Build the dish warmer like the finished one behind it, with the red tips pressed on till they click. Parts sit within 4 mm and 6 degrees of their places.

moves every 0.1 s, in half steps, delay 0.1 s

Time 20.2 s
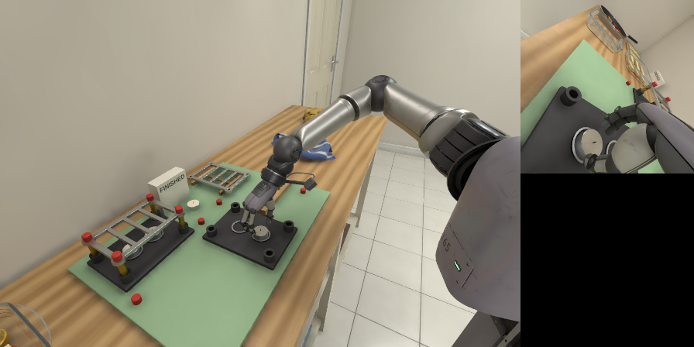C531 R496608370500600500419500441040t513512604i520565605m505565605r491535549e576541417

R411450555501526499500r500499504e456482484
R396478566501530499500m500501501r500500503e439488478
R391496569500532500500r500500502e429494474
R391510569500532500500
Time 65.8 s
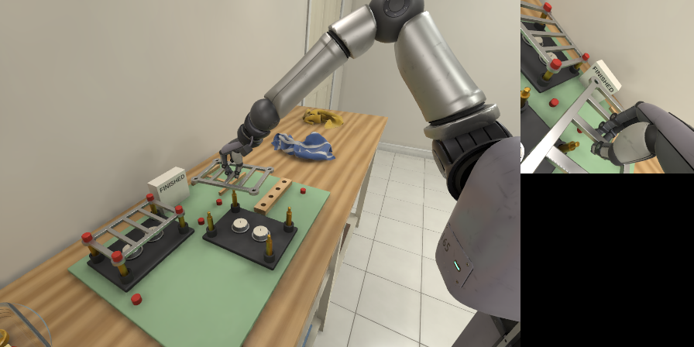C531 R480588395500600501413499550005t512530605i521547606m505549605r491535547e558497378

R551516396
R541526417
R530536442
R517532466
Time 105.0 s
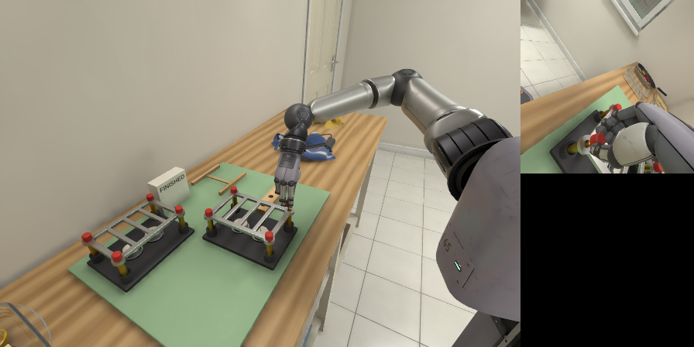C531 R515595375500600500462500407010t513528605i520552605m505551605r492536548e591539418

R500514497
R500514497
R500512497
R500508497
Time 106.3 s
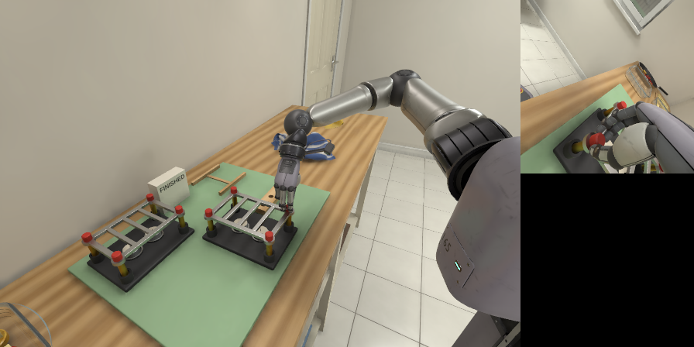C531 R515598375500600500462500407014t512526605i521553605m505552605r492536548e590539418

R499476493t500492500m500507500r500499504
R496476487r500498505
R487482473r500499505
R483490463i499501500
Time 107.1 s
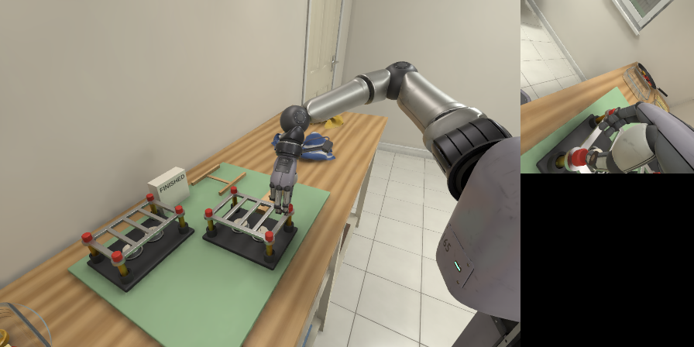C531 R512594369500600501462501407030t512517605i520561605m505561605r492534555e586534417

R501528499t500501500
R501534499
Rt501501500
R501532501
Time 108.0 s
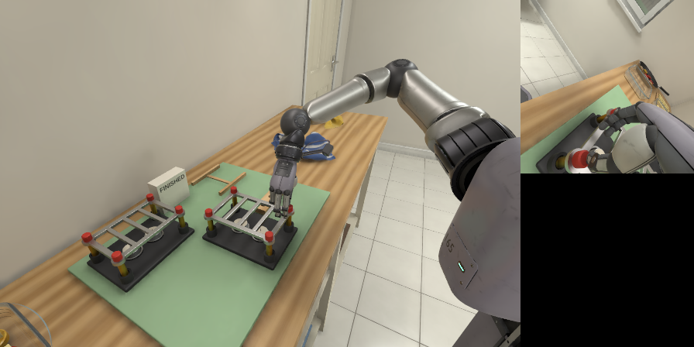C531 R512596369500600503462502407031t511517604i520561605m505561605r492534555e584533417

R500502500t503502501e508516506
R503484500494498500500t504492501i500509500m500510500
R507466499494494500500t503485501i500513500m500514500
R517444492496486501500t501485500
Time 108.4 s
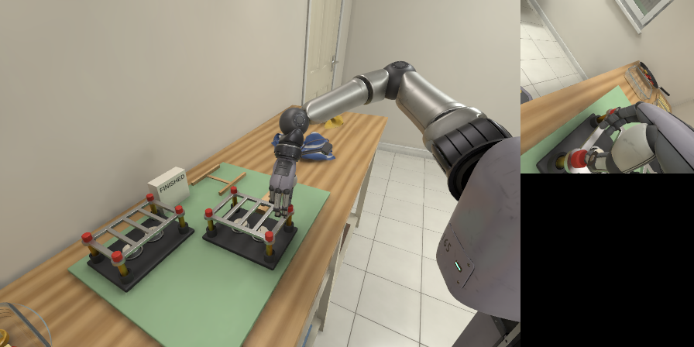C531 R512595369501600502463502407033t513517605i520563606m505563605r492534555e585534417

R531430483497478500500t498492500
R544424479497470500500t498498499
R551422478496466499500
R552428479496466499500t499501500
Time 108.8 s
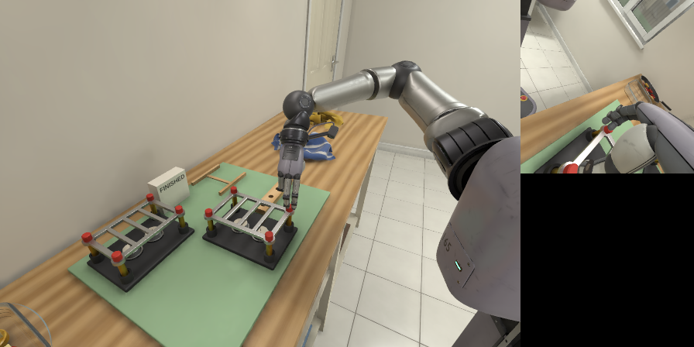C531 R517584367500600500475500403058t513504605i520574605m505574605r492534555e588534417

R551442478497472497500
R540462480499480499500
R524480487
hold
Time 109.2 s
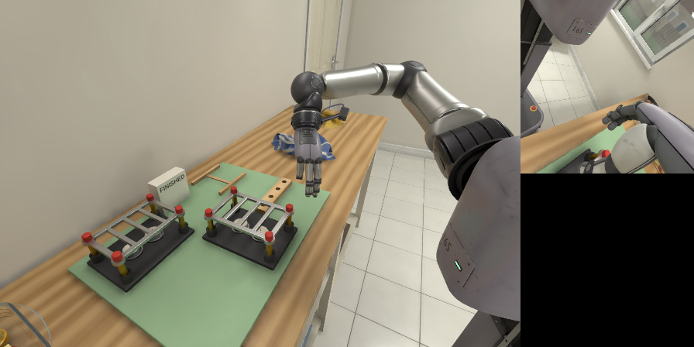C531 R525574363501600498490498400057t513504605i520574605m505574605r492534555e591534417

hold
hold
hold
hold
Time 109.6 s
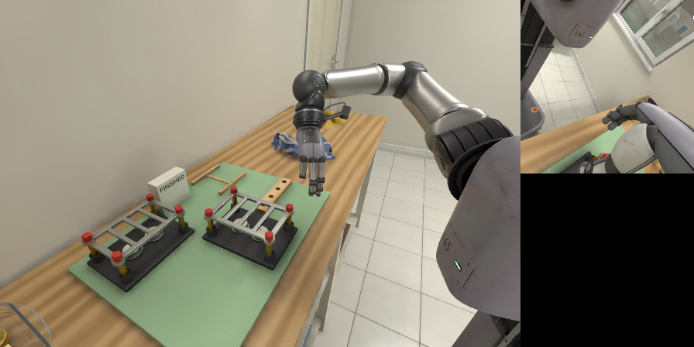C531 R526574363501600498491498400057t513504605i520574605m505574605r492534555e592534417

hold
hold
hold
hold
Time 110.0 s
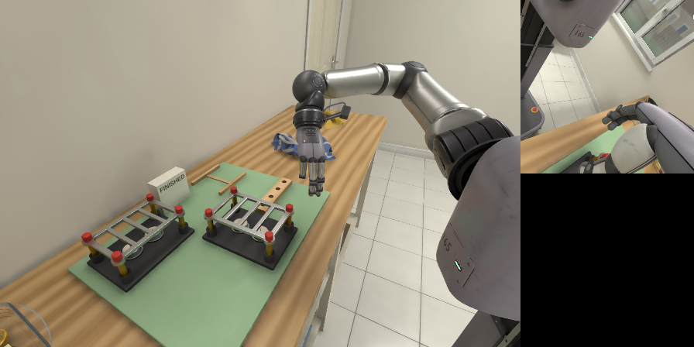C531 R526574363501600498491498400057t513504605i520574605m505574605r492534555e592534417

done
